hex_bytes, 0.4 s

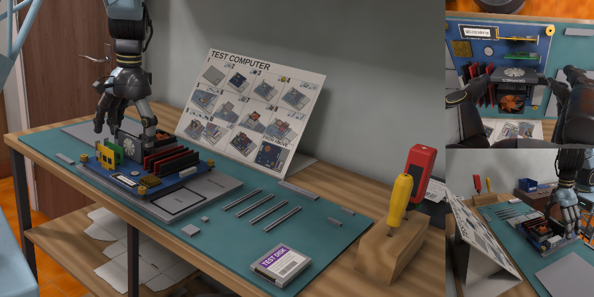R -204 411 1022, 0 100 0, -76 0 65, 110, tips 0 -69 176, 30 94 176, 0 64 178, -30 94 176. Base. Camera 514, 3 39 92, 100 -8 0

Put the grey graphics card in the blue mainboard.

8017F680380080080040680062C811800800800800AA1869800800800800800800
